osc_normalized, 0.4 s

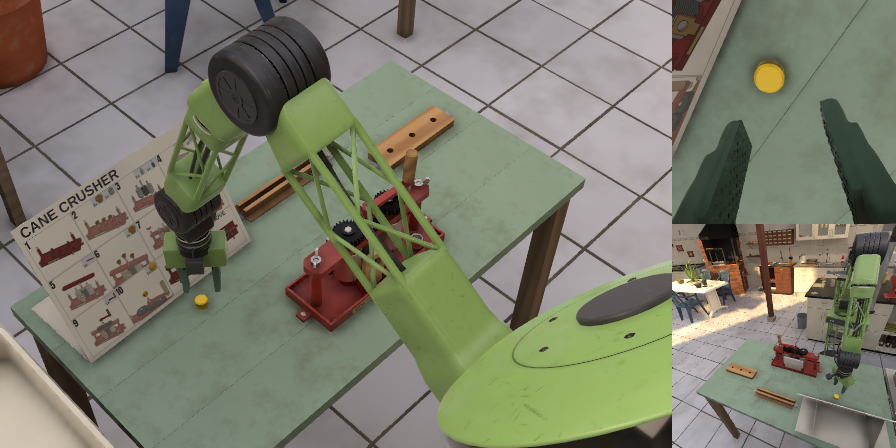R 796 182 74, -1 0 -100, -52 -86 1, 48. Base. Camera -271 593 1499, 55 -37 -74, -55 -83 1

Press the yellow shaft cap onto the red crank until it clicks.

[0.035, 0.022, -0.133, -0.003, -0.006, 0.049, 0.07, 0.000, 0.000, 0.000]
